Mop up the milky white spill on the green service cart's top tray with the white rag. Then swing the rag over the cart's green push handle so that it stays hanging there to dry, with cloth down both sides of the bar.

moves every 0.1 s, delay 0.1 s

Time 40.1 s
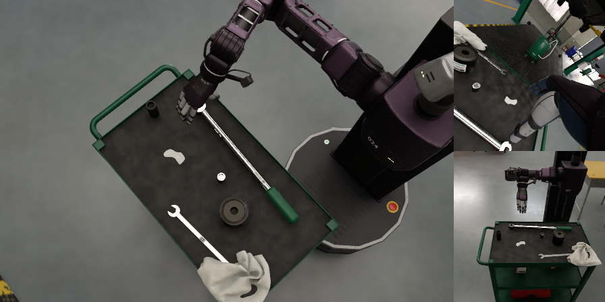C572 R482770366500600500426500433081t513490603i518589604m503590605r489590602l476588586e526754436

R501500499
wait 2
R500501499500501499500
R501502499499501499500
R501504498498502499500
R501505498498502498500e501506500
R501505497498502497500e499507498
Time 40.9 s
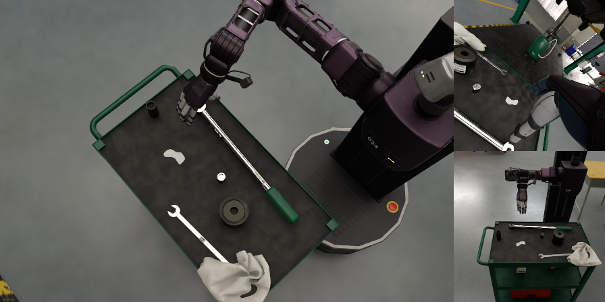C572 R482771366502600498424500435081t513490603i518589604m503590605r489590602l476588586e527755436

R501506496497503497500e500509499
R502508494497503497500e500509499
R503509493497502497500e500510499
R503509491496503496500e499511498
R503510489496503495500e497512495
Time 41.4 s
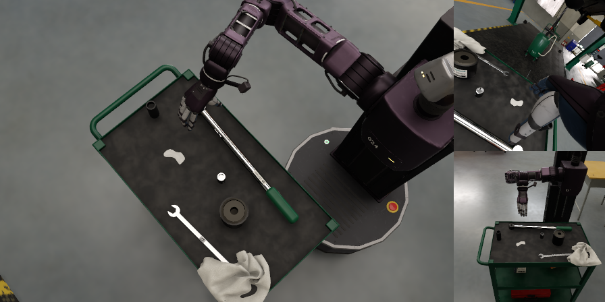C572 R483776363508599491421501439081t513490603i518589604m503590605r489590602l476588586e526759435

R504510487496502495500e497513495
R505510484495502495500e496513493
R506510481495501495500e494512491
R507510478495501495500e493513489
R507509476496500495500e492513488
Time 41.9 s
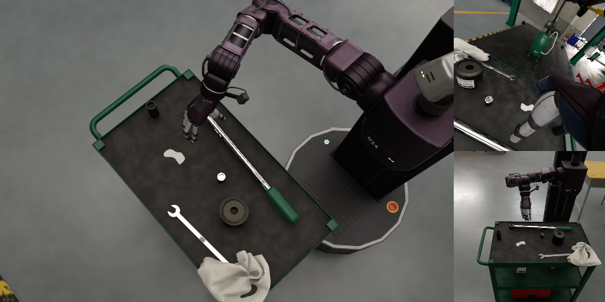C572 R485781354517597483419504441081t513490603i518589604m503590605r489590602l476588586e523765431

R509508473496499495500e490511485
R510506471496499495500e489509483
R512505469496499495500e489508483
R512503468497498496500e487503480
R513502467498497497500e487501481
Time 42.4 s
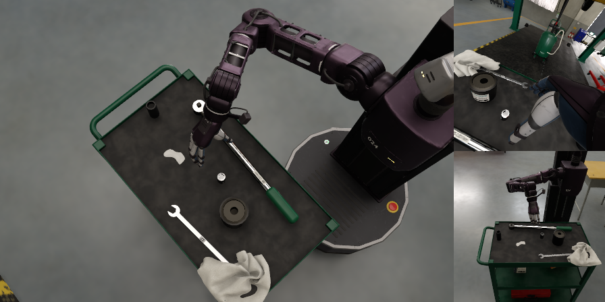C572 R490785339526594478421507439081t513490603i518589604m503590605r489590602l476588586e517769422

R514500467499497498500e486496480
R515499469499497499500e487493481
R515498471500496500500e488490482
R515497473501497500500e488487481
R514496475502497501500e488483481
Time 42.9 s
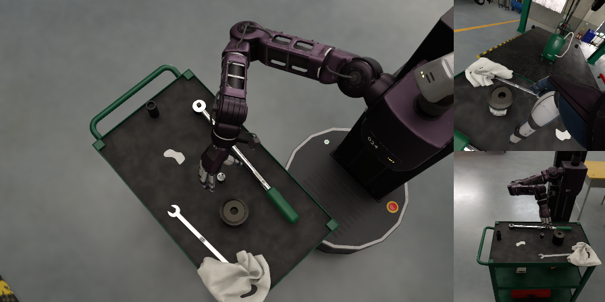C572 R498784321529594480425509434081t513490603i518589604m503590605r489590602l476588586e509765410

R513497479503498503500e490482484
R511496482503498504500e491479483
R509496485504499504500e493477485
R507496488504500505500e494475487
R505496491504500505500e495474489
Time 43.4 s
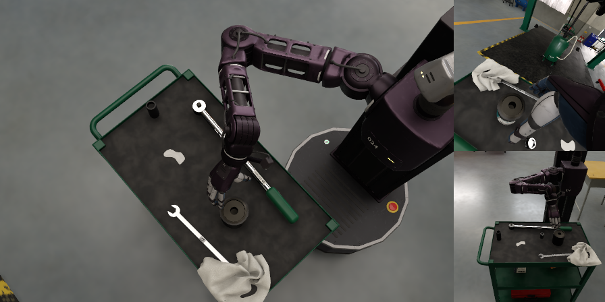C572 R502782314523596486426508433081t513490603i518589604m503590605r489590602l476588586e504754402

R502496494505501506500
R500495496505502506500
R499497499504503506500e501474495
R496496501504503506500e503461499
R495494503504504506500e503469500
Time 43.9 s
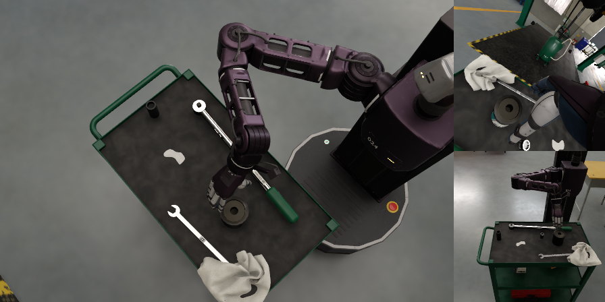C572 R501780313512599494423505437081t513490603i518589604m503590605r489590602l476588586e504741398

R495495504504504506500e503478499
R494495504503504505500e504480499
R494495505502503505500e504484501
R494495505502503504500e504486500
R495496505502503503500e503490501
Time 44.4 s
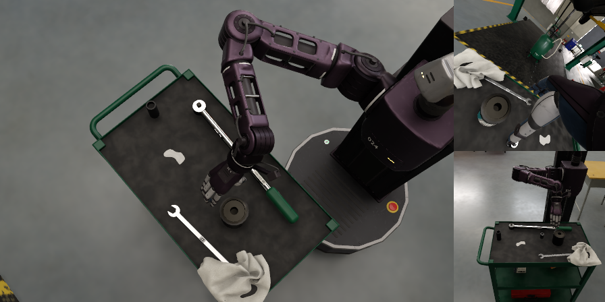C572 R497778315503600498419502442081t513490603i518589604m503590605r489590602l476588586e506731397

R496496503502503503500e502492501
R497497503e502494502
R499498502501501502500e502495501
Re501497501
hold
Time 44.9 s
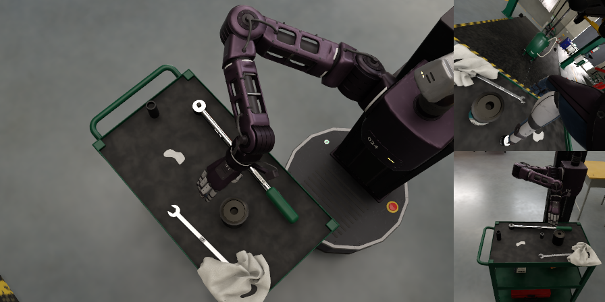C572 R495777317500600500417500445081t513490603i518589604m503590605r489590602l476588586e507728397

hold
hold
hold
hold
R502499499
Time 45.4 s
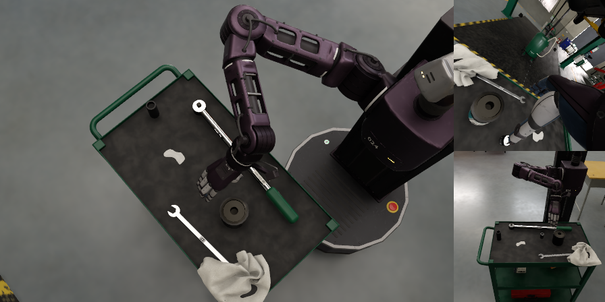C572 R495777317500600500417500444081t513490603i518589604m503590605r489590602l476588586e506728397

hold
hold
hold
R504503490500501500500t500511501i500489501m500488500r500488500l500491504
R507508479500502500500i500488501e498491477
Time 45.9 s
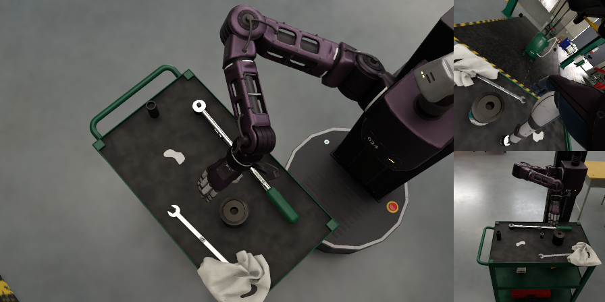C572 R496777315500600500416500445081t513491604i518587605m503587605r490588602l476586587e506728395

R510512468500503500500t500512501i500487501m500488500r500489500l500492504e499486463
R512514461500503500500t500511500i500489500m500488500r500489500l501492503e499491454
R514516457500504500500t500512500i500489500m500488500r500488500l501483502e500497449
R515517455499504500500t500511500i500490500m500488500r500489500e502502448
R515518455499504500500t500511500i500491500r500490500e506504447
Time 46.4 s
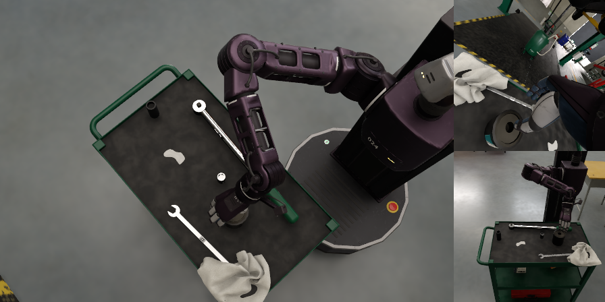C572 R501785295501600500413501450044t513511605i518567606m503567605r490568602l477565592e506724371

R514520457500504500500t500503500i500495500m500495500r500495500e511500448
R512524464500503501500t500502500i500496500m500496500r500496500e512504454
R509528472499502501500t500499500m500499500e508513465
R506535482t501510498i500494498m500498499e503520476
R504536490t500503500i500499500m500499500
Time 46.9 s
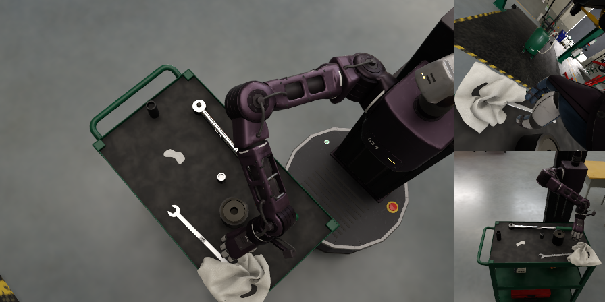C572 R506800278500600500411500455032t513516605i518560605m503562605r490562602l477563592e510729349

R503531495t500510498i500496499m500497499
R503523497t499498501i500503501m500500501e498521494
R502512499
R501504500
Rt500498500i500501500
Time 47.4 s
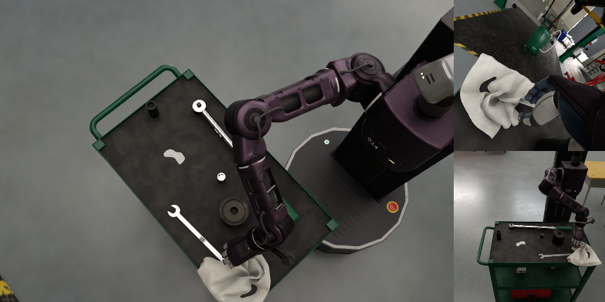C572 R507810276500600500411500455030t512519605i518561606m503561606r490561602l477563592e509737346

hold
R502500500
R502507500
R502514501m500500499
R501518501
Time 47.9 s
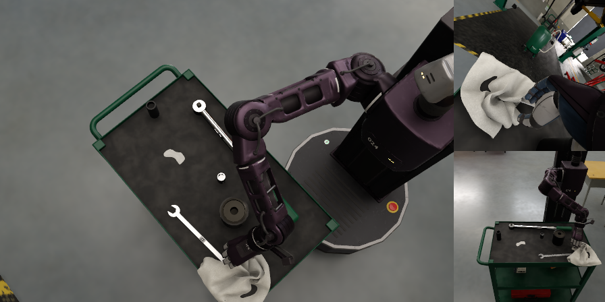C572 R507814276500600500411500455030t512518604i518561605m503561605r490561602l477563592e509739345

R501519501
R502518501
R502514501
R502509501
R501504500
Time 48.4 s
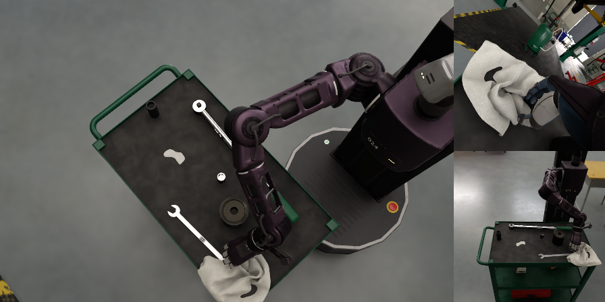C572 R507821277500600500411500455029t512518604i517559605m503561605r490561602l477563592e509744344

hold
R501500499i500503500
hold
R501501500i500504500
Ri501504501
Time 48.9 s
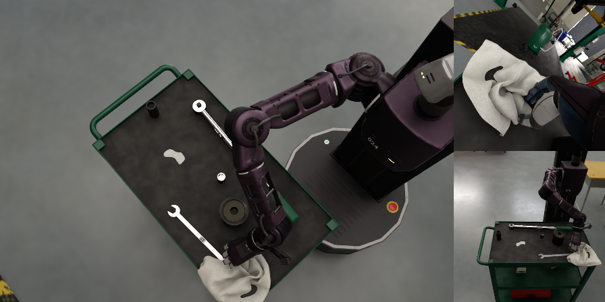C572 R507821277500600500411500455029t512518604i517559605m503561605r490561602l477563592e509745344

R501500500
Ri501505501
R501501499i500503501r500496500l500496500
Rt501508499i500497500m500499500r500494500l500495500
Rt502517496i499492498m500496499
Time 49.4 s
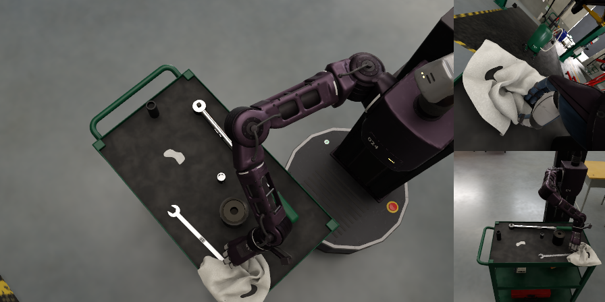C572 R507821277500600500411500455028t512519604i518559605m503561605r490558602l477560592e509745344

Rt502524492i499488496m500493498l500497500
Rt501517495i500491498m500494499r500497500l500497500
Rt500500501i500499500m500498500r500497500l500497500
R501500500t499491504i500502502r500496500l500497500
Rm500501501r500496500l500496500
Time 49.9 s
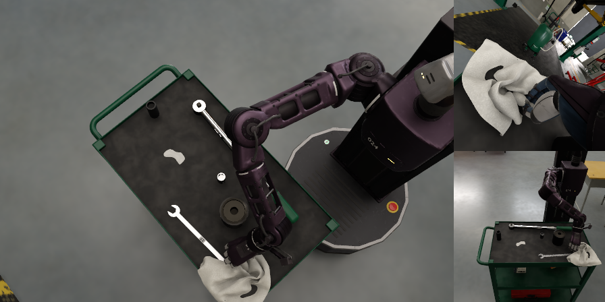C572 R507822277500600500411500455008t514534602i517552604m503555604r490553602l477555592e509745344

R501501500m500500501
Rt500499500i500499500
R502501500m500499500r500499500l500499500
Rt500499500l500499500
Rt500498501i501500500
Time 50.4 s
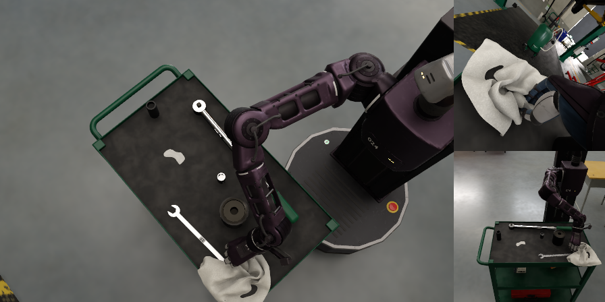C572 R507822277500600500411500455012t513529603i517553605m503555605r490550602l477552592e509745344

hold
Rt500497501
Ri500501500r500501500l500502500
Rr500502500l500503500
R501500500t500505499i500497500m500499500r500500499l500501500
Rt501513495i500492498m500497499r500499500l500499500
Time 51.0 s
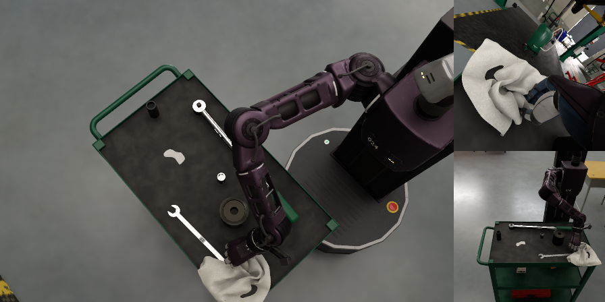C572 R507822277500600500411500455012t513530603i518553605m503555605r490551602l477553592e509745344

Rt502519492i499489496m500495498
Rt502517493i499490496m500495498r500499500l500498500
R502500500t502513495i499492497r500499500
hold
R501501500t502512494i500490497m500497500r500498500l500499500
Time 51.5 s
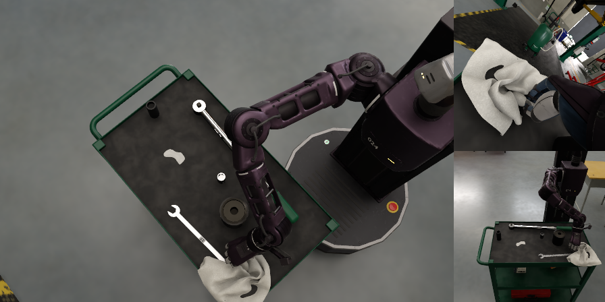C572 R507822277500600500411500455000t513538601i517551604m503550604r490548602l477550592e509745344

Rt502512494l500498500
Rt502513494
Ri499489497m500497499r500499500
Rm500496499
Rt502514493r500499500l500499500
R501501500t502515493i500488496r500499500
Rl500499500
Rm501496499r500499500l500499500
Rr500499500
Rl500499500
Rt502516493i499487496m500496498r500499500
R501498500
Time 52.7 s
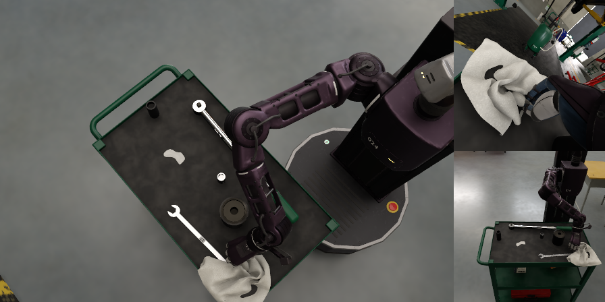C572 R507822277500600500411500455000t513538602i518550605m504548605r490545602l476547592e509745344

R501488499i499487495r500499500
R502476499500501501500t502517492i499486495m500495498r500499500l500499500
R502462500500501502500
R502451500500501502500r500499500e502469507
R502445499499501502500l501499500e506459507
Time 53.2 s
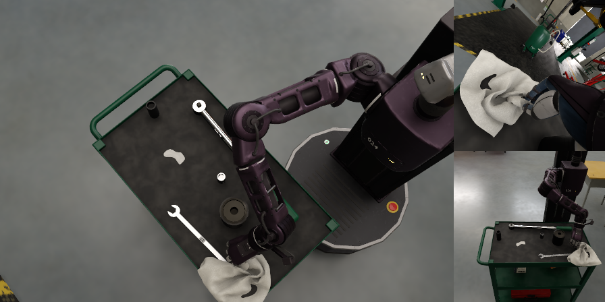C572 R507807277498600499410498456000t513538602i518550606m503547604r490544602l476546592e509736347

R502445500500501502500i499485494r500499500e510456506
R502444499500501502500e511459507
R502444499500502502500e514459508
R501445500e516461508
R501444500499501502500e520460509
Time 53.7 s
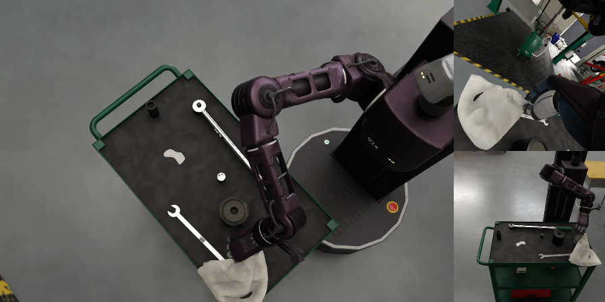C572 R507775276495600498409495458000t513538602i517550606m503547604r490543602l477545592e516714351

R502445500499501502500e518466510
R501445501e519469510
R498446506500502502500e518471514
R494448512499502503500e515475519
R488453521499503503500e513477526
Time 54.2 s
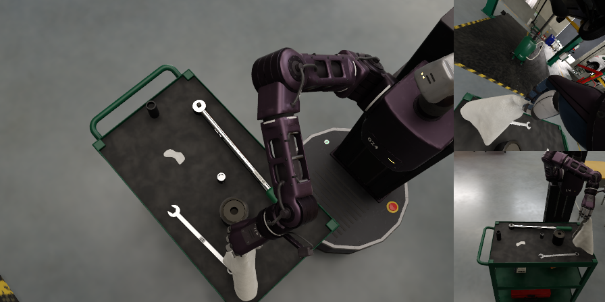C572 R505747280491600497409490461000t513538602i517550606m503547604r490543602l477545592e525698357

R482460530499503502500e508482531
R477471538499504502500e500490537
R474483542500505503500e494498540
R472493544500504503500e492504540
R472499545500504502500e491508542
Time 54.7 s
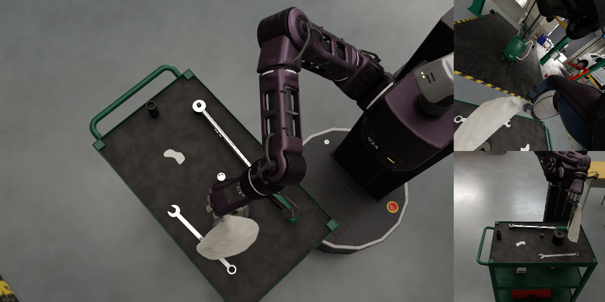C572 R492737301486599496407486467000t513538602i517550606m503547604r490543602l477545592e525694377

R472502545500504502500e488514542
R472503545500504502500
R472504545500504502500
R472503546500504503500
R472504545500504503500
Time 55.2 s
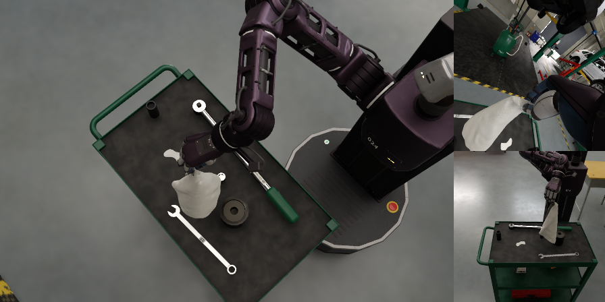C572 R476739326482598496405482474000t513538602i517550606m503547604r490543602l477545592e520703399

R473506544499504502500
R474515542500504501500
R477523537500504501500e491539529
R482534528501503499500e490540522
R488542518501502497500e493533515
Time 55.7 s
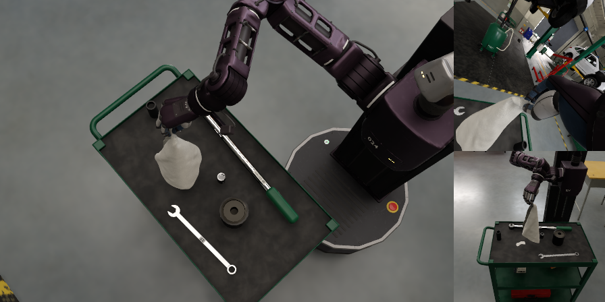C572 R465748345482598497404481480000t513538602i517550606m503547604r490543602l477545592e517721415

R495547508501501496500e495524509
R499549503501500496500e494525506
R500549500501500496500e494523504
R500550500501500496500e494523501
R500550499501500496500e494522500
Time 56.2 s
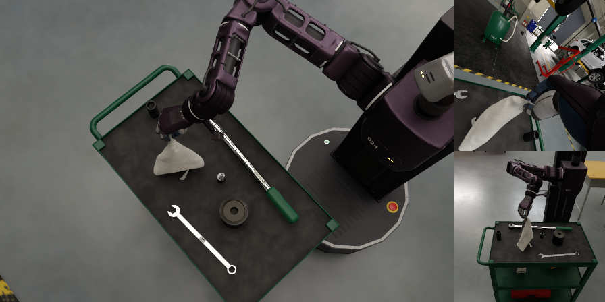C572 R463774347489599499403489480000t513538602i517550606m503547604r490543602l477545592e513733417

R500550500501500496500e494522498
R500549500501500497500e495520498
R501549500501500497500e495518496
R501548499500500496500e495518495
R500547499500500496500e495516494
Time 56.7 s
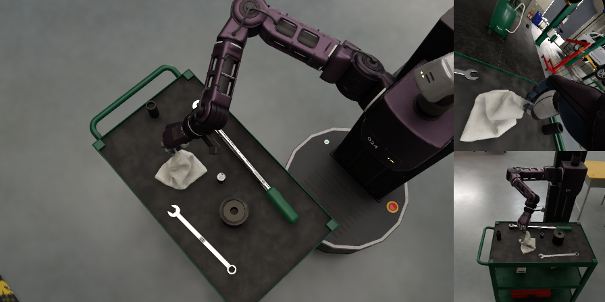C572 R463801347496600500402496480000t513538602i517550606m503547604r490543602l477545592e510743415

R500538500500500497500e496511494
R501527500501500498500e497509496
R501514500e498505496
R501504500500500500500
hold
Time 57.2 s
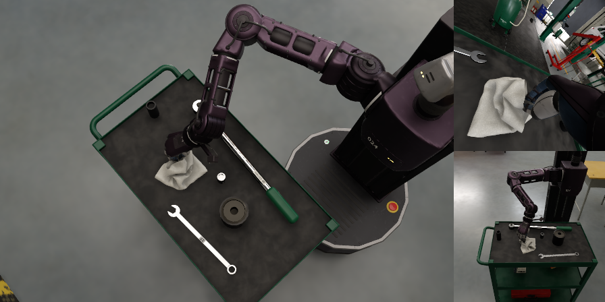C572 R463814347500600501402500480000t513538602i517550606m503547604r490543602l477545592e509747412

hold
R501501500
R500507499
R500513499
R500515499
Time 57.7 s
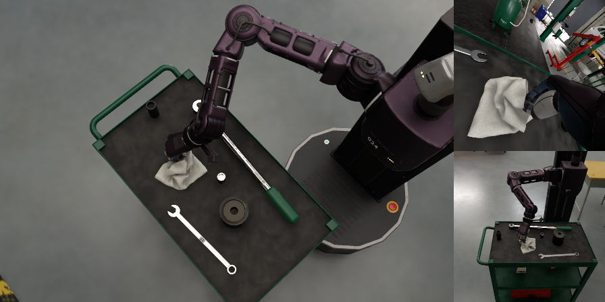C572 R463816347500600501402500480000t513538602i517550606m503547604r490543602l477545592e508748412

R500515500
R500510500
R500504500
R494502499
R487501499
